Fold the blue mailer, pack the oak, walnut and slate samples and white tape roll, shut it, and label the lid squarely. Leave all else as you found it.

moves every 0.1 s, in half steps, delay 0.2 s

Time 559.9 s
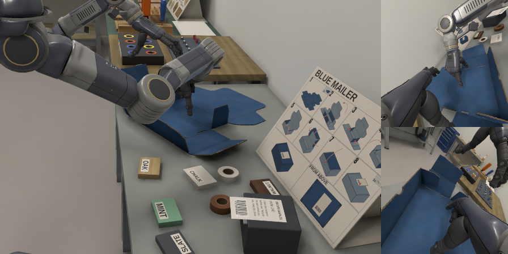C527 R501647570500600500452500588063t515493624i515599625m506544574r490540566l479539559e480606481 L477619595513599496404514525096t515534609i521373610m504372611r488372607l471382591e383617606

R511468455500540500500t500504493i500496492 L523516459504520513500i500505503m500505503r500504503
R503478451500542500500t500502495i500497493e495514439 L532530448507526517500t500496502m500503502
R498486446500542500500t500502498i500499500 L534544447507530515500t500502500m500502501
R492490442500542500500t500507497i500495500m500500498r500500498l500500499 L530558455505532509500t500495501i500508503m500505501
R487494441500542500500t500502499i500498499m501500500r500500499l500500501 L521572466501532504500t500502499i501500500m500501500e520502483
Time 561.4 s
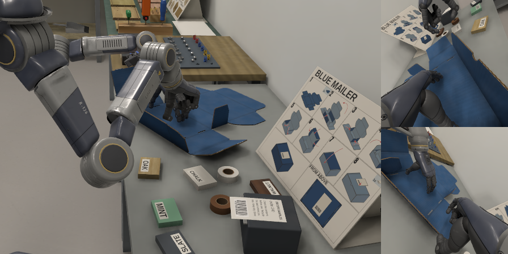C527 R497637525500600501561499579036t515512612i515582613m506544574r490540565l478539559e460626440 L488659577499600500425500566096t515520619i521387620m504387621r488386617l472389598e394619596

R484506476 L496522501
R496504493 Lm499499501
R502502499499500503500
Lt500499500m499499502
L496518499m499498502
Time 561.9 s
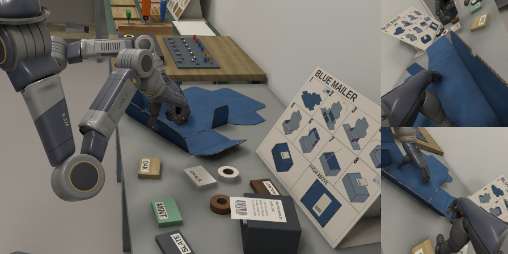C527 R490639514501600500575499566037t515512612i515582613m506544574r490540566l478539560e448632436 L488661577502600499424502565096t515520619i521387620m505387620r488386617l472389598e394620595

L497510497
L498498494502498506500
L497488490m499498501
L499482490503498503500m499498501
L498482494m499500500
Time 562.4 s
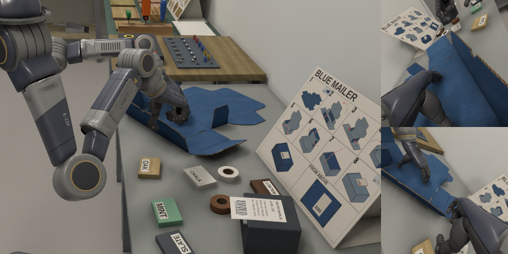C527 R491639515500600500575500566037t515512612i515582613m506544574r490540566l478539560e449632436 L488661577502600499424502565096t515520619i521387620m504387622r488386617l472389598e394621595

Lm500501499
hold
hold
hold
hold
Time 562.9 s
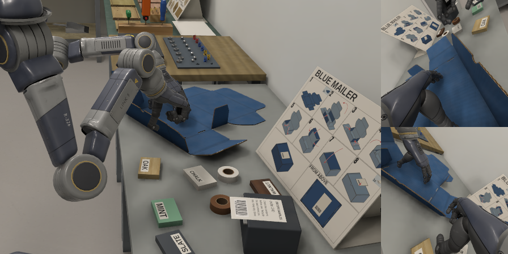C527 R491639514500600500575500566037t515512612i515582613m506544574r490540566l478539560e449632436 L488658576500600500423500564096t515519619i521387620m503386621r488386617l472389598e394620595

hold
L498498501
hold
L498498501
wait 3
R494498502 L496498499 B500498501
R492498502 L494498500500502500500 B501496503
R490500501500502500500 L494500500 B501494504
R489500499 L494500502500502500500 B502493505
R487500500500502500500 L492500502500502500500 B502491506
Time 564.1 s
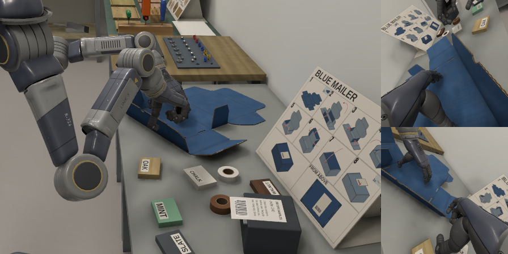C527 R491639515500600500575500566037t515512612i515582613m506544574r490540566l478539560e449632436 L488658576500600500423500564096t515519619i521387620m504386621r488386617l472389598e394620595

R485498500499504498500 L490498503500502500500 B502489508
R482500502 L490498503500504500500 B502488509
R480500502500504500500 L490498501500504500500 B503487509
R480498502 L488498502500504500500 B503486509
R480498504500504500500 L489500504500504500500 B503485510
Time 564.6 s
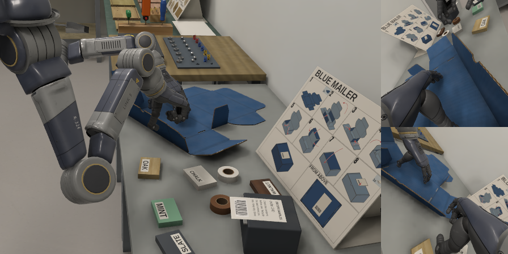C527 R491639515500600500575500566037t515512612i515582613m506544574r490540566l478539560e453633436 L488658576500600500424500564096t515519619i521387620m504386621r488386617l472389598e394620593

R480500502500504500500 L489500504500504500500 B503484511
R478500503500504500500 L487498504500504500500 B503484511
R478500503500504500500 L487498504500504500500 B503484511
R478498503500506500500 L488498502500504500500 B503485511
R478498503 L488498502500506500500e496494508 B503485511
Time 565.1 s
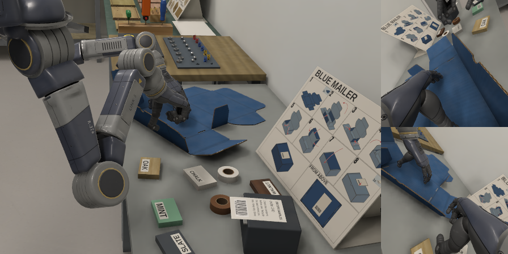C527 R491639514500600500575500566037t515512612i515582613m506544574r490540566l478539560e460635435 L488658576500600500423500564096t515519619i521387620m504386621r488386617l472389598e395621588

R478500503500504500500 L489500504 B503486510
R482500502500504500500 L489500504500504500500 B503487509
R484500501 L490498501 B503488508
R484498503500502500500 L490498503500502500500 B502489508
R486498502500504500500 L492498502500502500500 B502490507
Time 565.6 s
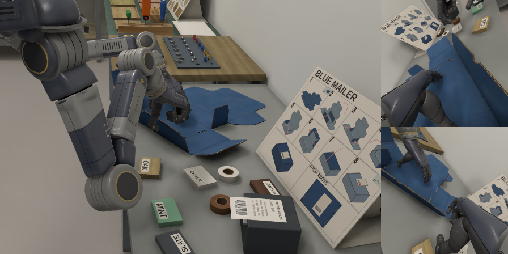C527 R491639514500600500575500566037t515512612i515582613m506544574r490540566l478539560e467636435 L488658576500600500424500565096t515519619i521387620m504386621r488386617l472389598e396621585

R488498502 L492498501500502500500 B501492505
R490500501 L494498500500502500500 B501494504
R492500501 B501496503
L496500501
hold
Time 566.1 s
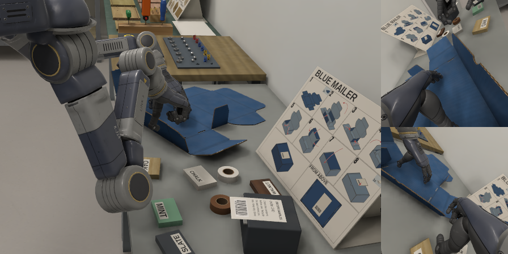C527 R491639514500600500575500566037t515512612i515582613m506544574r490540566l478539560e472636435 L488658576500600500423500564096t515519619i521387620m504386621r488386617l472389598e396621582

hold
hold
hold
hold
R496522495 L496510501
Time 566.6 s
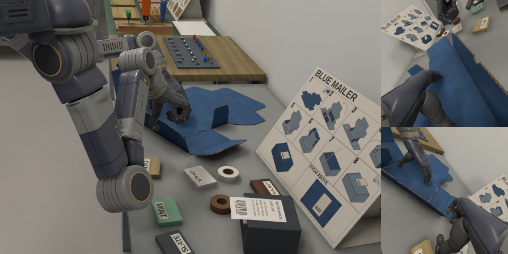C527 R491639514500600500575500566037t515512612i515582613m506544574r490540566l478539560e472637436 L488658576500600500423500564096t515519619i521387620m504386621r488386617l472389598e397621582

R496546493 L495520504
R498558494 L495524504500502500500
R506558498 L495522504
R520538508 L496522501m500501501
R531518519 Lm500503502
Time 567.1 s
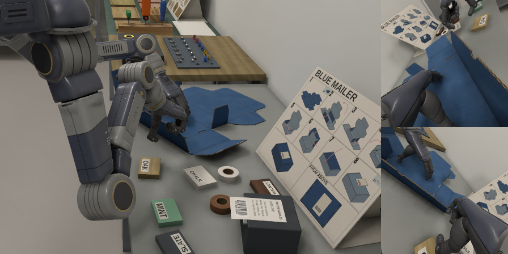C527 R491649513500600500575500566037t515512612i515582613m506544574r490540566l478539560e464638430 L488661577501600499424501565096t515519619i521387620m504385620r488386617l472389598e396622581

R536512535i500503501 Lt501500500m501503502
R534510540
R525506545
R515498546 Lm500503503
R500498546
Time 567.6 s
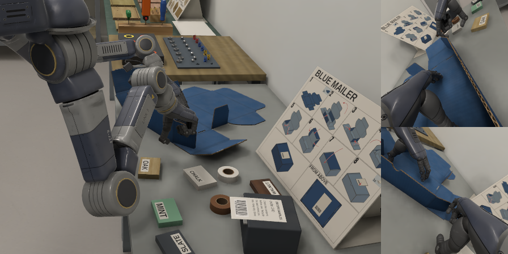C527 R499652520500600500575500566037t515511612i515582613m506544574r490540566l478539560e465639434 L488661577502600499424502565096t516520618i521387620m505385620r488386617l472389598e396622581

R489498545 Lt499499501m500504503
R480498542
R475496540 Lm499504503
R473498534i501500500e522492529
R476500529 Lt499498501
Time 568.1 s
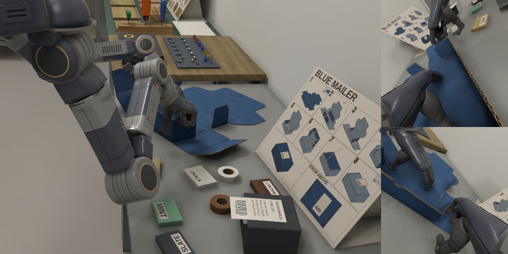C527 R497651532500600500575500566037t515511612i515583613m506544574r490540566l478539560e475637444 L488661577502600499424503565096t516520619i521387620m505386621r488386617l472389598e396622581

R485500518
Lt499498500m499504502
Ri500499500
hold
R497504503t501505495i501495494 Lt499497501
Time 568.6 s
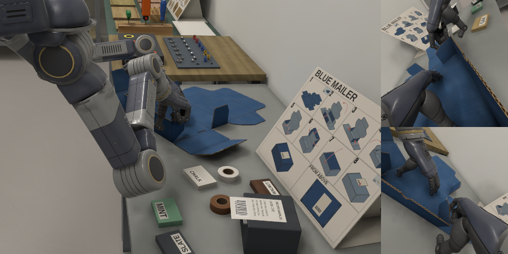C527 R494651537500600500575500566037t515511612i516582613m506544574r490540566l478539560e479636450 L488661577503600499424503565096t515520619i521387620m504386621r488386617l472389598e396622581

R497508511t501512495i501488495
R498512521t501512496i501489496 Lt498497501m499505502
R496512527t501510498i501490499
R497504524t501505500
R495500518t501502499i501496498m500500499r500500499l501500499
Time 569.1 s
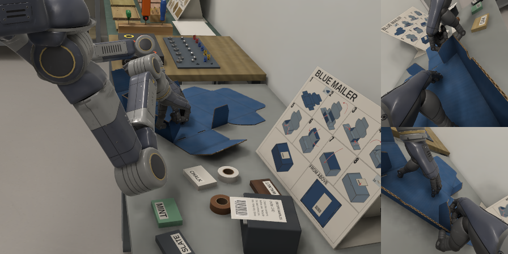C527 R493652539500600500575500566022t516521607i517572608m506544574r490540566l478539560e479635451 L488661577503600499424503565096t515520619i521387620m504385621r488386617l472389598e396622581

R495500516t501508497i502492496m500500497r500500497l501500497
R492500515t501513495i502488494 Lm499506503
R491498511i502491495m500500497r500500497l501500497
R492498507t503516495i502489497m500500497r500500497l501500497
R491498505t503515495i501492499m500500497
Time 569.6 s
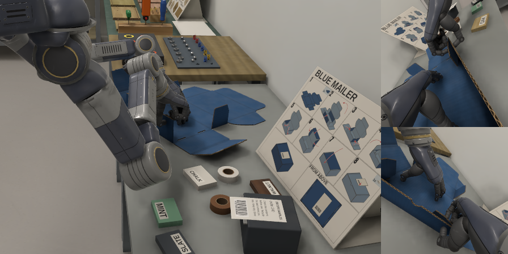C527 R492653544500600500575500566008t516529605i519558603m506544572r490540563l479539557e481634455 L488661577502600499424503565096t515520619i521387620m504385621r488386617l472389598e396622581

R491500505t503515494i500493500m500500497r500500497l500500498 Lt499496502
R489502506t504513494i500496500m500500497r500500497l500500498 Lt500496502
R489502506t503509496i500499501m500500497l500500498
R489504506t503505496i500500501m500500497r500501498l500501498
R489504506t503501498i500501501m500500497r500501498 Lm500506502
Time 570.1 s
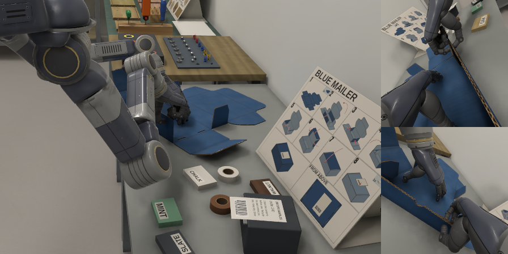C527 R490652544500600500575500566002t515533607i520553604m506546569r490540559l479539553e481634457 L488661577503600499424503565096t514520619i521387620m504386621r488386617l472389598e396622581

Rt503499499i500502501 Lt501495501
Rt501498500m500498499r499502500l500501500
Rt500498500i499502501m500497500l500501501
Rt500498500i499502501m500497502r500501502l500500502
Ri499503502m500498503r500499503l501499503
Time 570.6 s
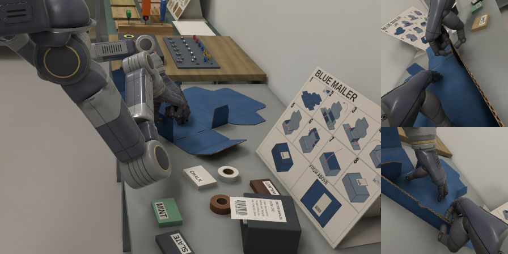C527 R489652545500600500575500566004t517532606i519556606m506546565r490541557l478541552e481634457 L488661577502600499424502565096t515519619i521387620m504385621r488386617l472389598e396622581

Rt501501500i499505502m500499506r500499505l500499504
Rt501502500m500500507r500499504 Lt501496502
Rt501503500m500500507 Lm499508504
Rm500500507r500500502l500500502
Rm500501507r500500502 Lm500508504
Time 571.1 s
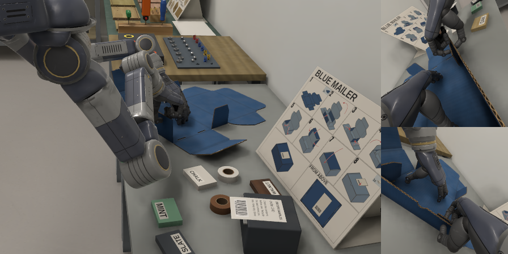C527 R489652545500600500575500566006t518531607i518562608m506543569r490541563l478540556e481634457 L488661577502600499424502565096t515519619i521387620m504385621r488386617l472389598e396622581

Rt500497501i500504500m500501508r500500502 Lm500508503
R506510498t499488499i499512499m500501509r500500502l501500501
R510510499t497481504i497519505m500502509
R514510498t497486504m499502509
R515510493t498490504l500499501 Lt502496502
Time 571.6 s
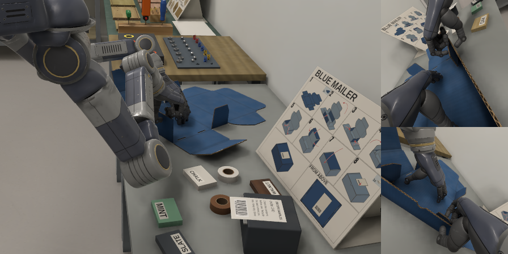C527 R489651546501600501575499567017t517525607i517570608m507543573r490541565l478540558e481634457 L488661577503600499424503565096t515520619i521387620m504386621r488386617l472389598e396622581

R515508489 Lt502496501m500509502
R517504486
R519500486e506496486
R520496483 L496520499
R522488483m500500503
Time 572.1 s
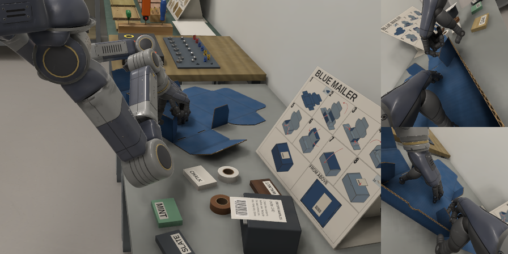C527 R493650544501600500575499567037t515512612i515582613m506545578r490541566l478539560e483633457 L488661577502600499424502565096t515519619i521387620m504385621r488386617l472389598e396622581

R522476483i501499499m500501501
R524462482m501499495
R526456481500498500500t500501500m500499494
R529468480502488499500
R534484481503478497500m500499498 Lm499510504
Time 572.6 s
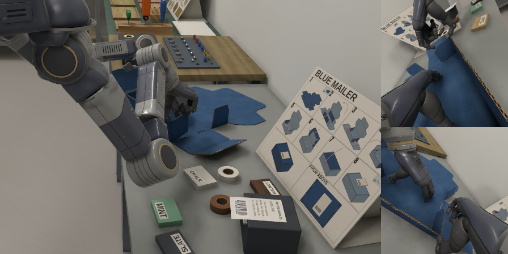C527 R499643540500600500575500567037t515511612i515582612m506544578r490541566l478539560e485631454 L488661577502600499424502565096t515519619i521387620m504386621r488386617l472389598e396622581

R541490478505466496500
R548488474507458496500e503490444
R554488472507456496500
R555492474507456496500
R556498478508456498500 Lt501497502
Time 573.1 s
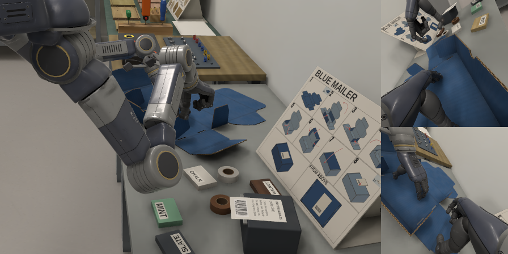C527 R509639535502600504557496582036t515512612i516582612m506543575r490541566l478539560e487629444 L488661577502600499424503565096t515519619i521387620m504386621r488386617l472389598e396622581

R558504479510456497500
R561510481510456497500 Lm500510503
R563516482512458498500
R566522483512458498500
R562526484512458498500
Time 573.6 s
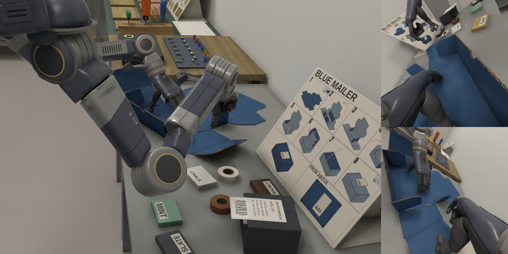C527 R526639528501599513515487598036t515512612i516582612m506543575r490541566l478539560e489625435 L488661577503600499424503565096t515520619i521387620m504387621r488386617l472389598e396622581

R544536488508470498500 Lt501497501
R524542490504486499500
R509530495502494499500
Lm499508503
Lt501496501
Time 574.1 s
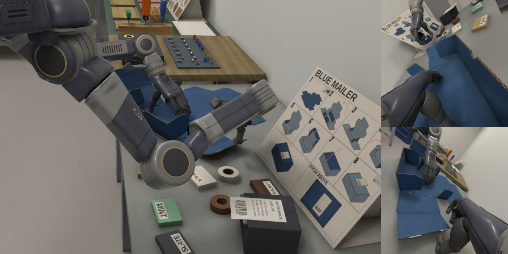C527 R539648525497598521490479597036t515512612i516582612m506543575r490541566l478539560e493622437 L489661577503600499424503565096t516520619i521387620m504387621r488386617l472389598e396622581

R498500501
Lm499508502
hold
hold
R501502502
Lt502497501
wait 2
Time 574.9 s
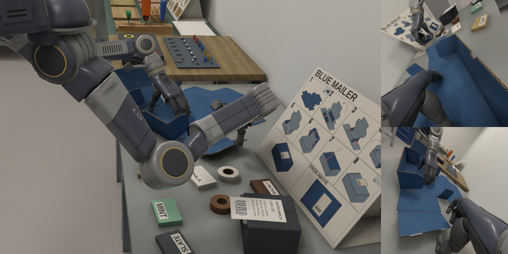C527 R539649525497598521489479597036t515512612i516582612m506543575r490541566l478539560e493622438 L488661577502600499424502565096t515519619i521387620m504386621r488386617l472389598e396622581

R499524503
R497548505500502500500e490512501 Lm499509503
R494554506
R494544506
R488528514 Lm500509504
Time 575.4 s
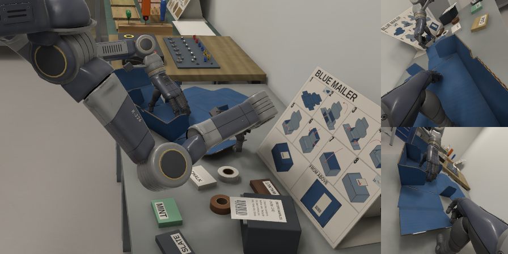C527 R538655526497598521490479597036t515512612i516582612m506543575r490541566l478539560e492623438 L488661577502600499424502565096t516519619i521387620m504386621r488386617l472389598e396622581

R483510520
R481494521
R481484521 Lt502498501
R483466520
R485450518
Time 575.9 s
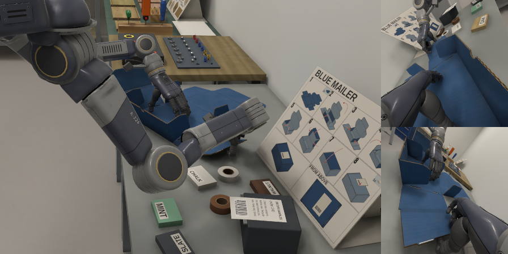C527 R535660529498598521490479597036t515512612i516582612m506543575r490541566l478539560e489626440 L488661577503600499424503565096t516519619i521387620m504386621r488386617l472389598e396622581

R483440518
R478438524e522478503
R472436530
R468434538
R460438546500502500500 Lm499508502
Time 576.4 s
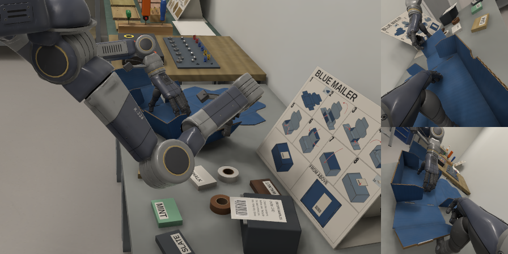C527 R530645535498598521490479597036t515512612i516582612m506543575r490541566l478539560e493623440 L488661577503600499424503565096t516520619i521387620m504387622r488386617l472389598e396622581

R454444554500504500500
R448452561500508500500 Lt503497501
R444464566500510500500t500501499e520482538
R442480569500510500500e515484541
R444492566500510500500 Lm499508503
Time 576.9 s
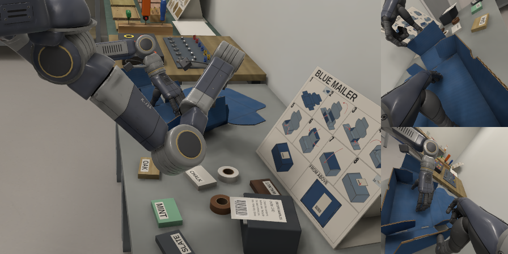C527 R518630549499598521494479598036t515511612i516582612m506543575r490541566l478539560e499618447 L488661577502600499424503565096t516520619i521387620m504387621r488386617l472389598e396622581

R451502558500510500500 Lm499508503
R462508544
R479508526502504499500t501500500
R496502506
R512492484500498500500
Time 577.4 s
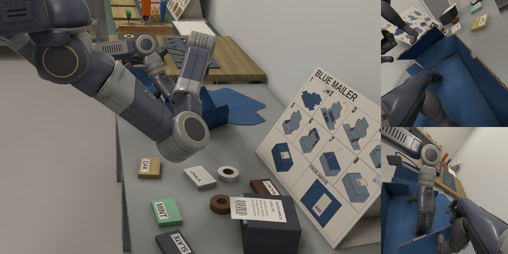C527 R506629564500598521501479598036t515512611i516582612m506543575r490541566l478539560e500616457 L488661577502600499424502565096t516519619i521387620m504386621r488386617l472389598e396622581

R527482466500494500500t501500501
R537470457498490501500
R537462457496488501500e521470479
R517462476492486501500
R497466497489484499500
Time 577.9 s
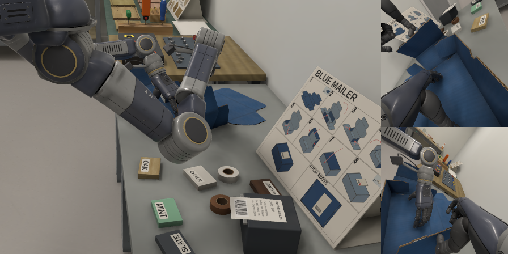C527 R511625557499598520496480598036t515512612i516582612m506543575r490541566l478539560e501615455 L488661577502600499424502565096t516519619i521387620m504386621r488386617l472389598e396622581

R492480507491488499500
Rt499500500
hold
hold
Ri500501502
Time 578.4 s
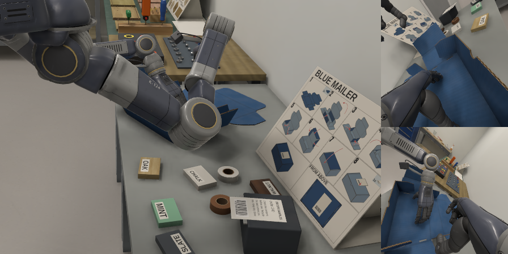C527 R512619556498599514487486598036t515512612i516582612m506543575r490541566l478539560e506607456 L488661577502600499424502565096t516519619i521387620m504386621r488386617l472389598e396622581

Rt501495506i501507508m499501511 Lt502497502
Rt504487511i503515512m499510532 Lm499508504
Rt497481510i506520509m499539546
Rt499482505i506513504m501560537
Rt501488501i505505501m501544519 Lt502498501m499508503
Rt501495500i503503500m501525502
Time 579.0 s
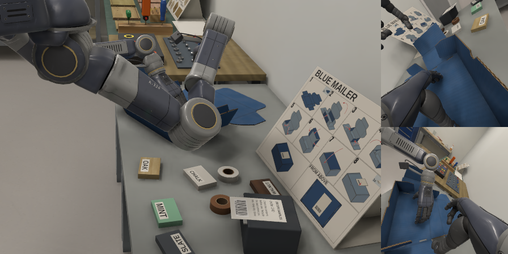C527 R512619556498599514487486598072t515496623i520602625m505565617r490541566l478539560e506607456 L488661577503600499424503565096t516519620i521387620m504386622r488386617l472389598e396622581

Rm501511499 Lt502498500
hold
Lm499507502
Rm500501500
hold
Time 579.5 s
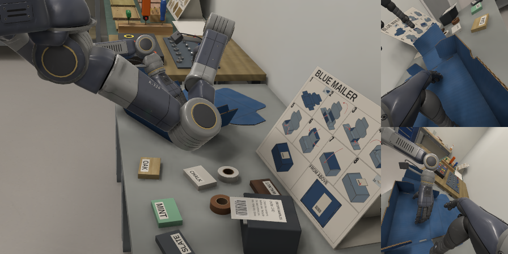C527 R512619556498599514487486598096t515488623i524604625m507606625r490541566l478539560e506607456 L488661577503600499424503565096t516519619i521387620m504386622r488386617l472389598e396622581

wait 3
Rt500502500i500499500m500498500 Lt501498501
R506500504499496498500t500514501i500491500m500490500 Lm499508502
R513500508499490496500t500516501i500489500m500487500
R519500513499484496500t500515500i500491499m500487500 Lt501498501
R523500514500480494500t500513500i500490499m500487500
R525500513500480494500t500515500i500488500m500488500
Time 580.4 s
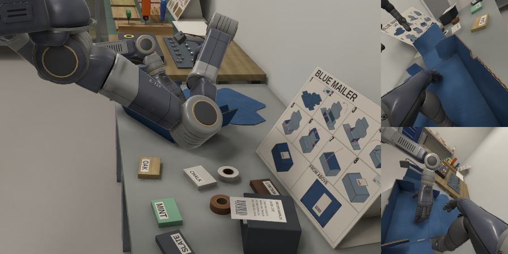C527 R514619557499599513482487597078t515502624i523593626m507595625r490541566l478539560e507606457 L488661577502600499424502565096t516520619i521387620m504387621r488386617l472389598e396622581

R523500514500478494500t500514500i500487500m500488500 Lm500507503
R524500515500478494500t500505500i500487500m500488500
R526500515498480494500t500502500i500495500m500490500
R526500515498480492500t500502500i500496500m500495500
R526500515499478492500i500497500m500497500
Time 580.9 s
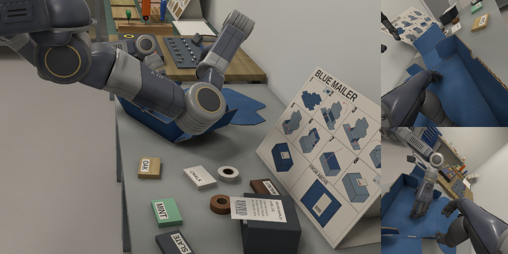C527 R521619561502599513462488592043t515518624i523576625m507576625r490541566l478539560e508601464 L488661577502600499424503565096t516520619i521387620m504387621r488386617l472389598e396622581

R524504515500478494500t500503500
R526506515500480494500t500505500m500496500l501500499 Lm499507503
R525512513500482494500t500501500m500500501l501500500
R523518514498482494500t500505499i500497499m500498499r500500499l500500499 Lm499506503
R519526513499486496500t500499500i501500500m500502500r500499500l500500501
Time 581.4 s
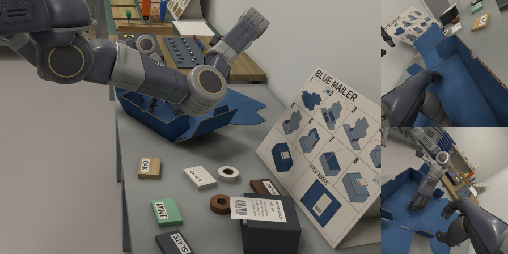C527 R528620565505599513444492583034t515523624i523572625m507571625r490541566l479539559e509595473 L488661577502600499424503565096t516520619i521387620m504387621r488386617l472389598e396622581

R514532510499490496500i500501500m500501500
R508536506r500500501
R506538504
R503538503
R501538504
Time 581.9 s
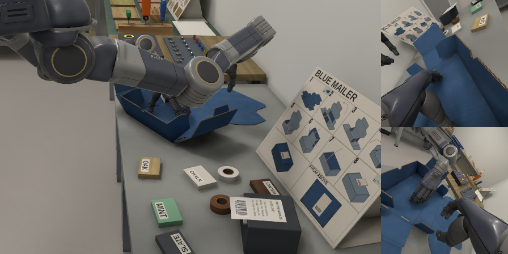C527 R533628567507599513436495577035t515522624i523572625m507572625r490540566l479539560e508592480 L488661577502600499424503565096t516519619i521387620m504386621r488386617l472389598e396622581

R503534503e497506503
R503526501
R500514500
hold
hold
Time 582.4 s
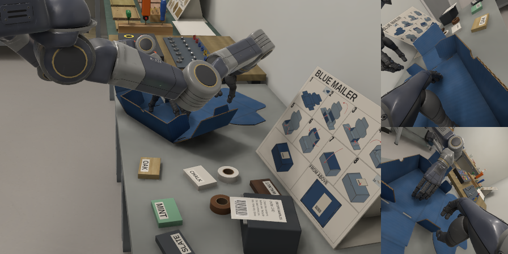C527 R534637568507599513437495577035t515522624i523572625m507572625r490540566l479539560e507595481 L488661577502600499424503565096t516519619i521387620m504386621r488386617l472389598e396623581

hold
R501520502t500505500i500496500m500495500
R501542504
R501550504m500495500
R501544504t500504500i500496500m500495500 Lm500506503
R501528504m500495500
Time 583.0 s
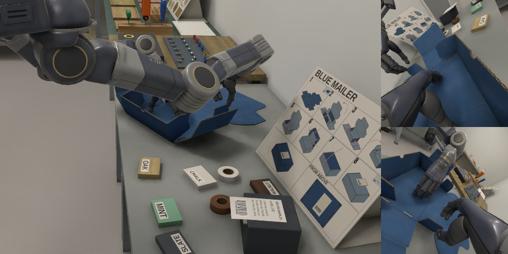C527 R534641568507599513437495577029t515525624i523569625m507568625r490540566l479539560e505597482 L488661577502600499424503565096t516519619i521387620m504386621r488386617l472389598e396622581

Rt500503500i500496500m500495500
R500500500t500504500i500496500m500495500
R499500498i500496500m500495500
Rt499504500i500496500m500495500 Lt501499500
R500502500t499504500i500496500m500494500
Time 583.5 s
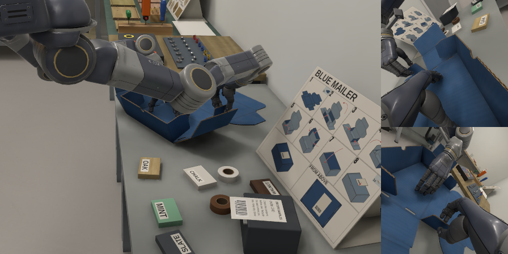C527 R534648569507599513436495577018t516530624i523564625m507561625r490540566l479539560e504598484 L488661577503600499424503565096t516519619i521387620m504386621r488386617l472389598e396623581

Rt500504500i500496500m500494500
R498502501t500504500i500496500m500494500 Lm499506502
Rt500504500i500496500
Rt500499500i500496500m500499499
Rt500499500i500496500
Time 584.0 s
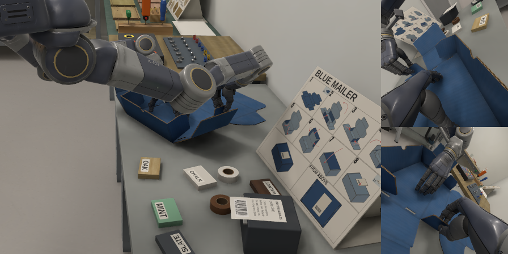C527 R534648569507599513437495577005t515536624i523558625m507553626r490540566l479539560e504598484 L488661577503600499424503565096t516519619i521387620m504386621r488386617l472389598e396623581

Ri500495500
Rt500503500i500499500m500499500
R497498499502500499500t501515495i499496498m499493497r500500498l500500498
R491492490505500496500t503525490i498492495m498488494r500500497l501500497 Lt502500501
R482486483508500491500t504530486i497488494m498485491
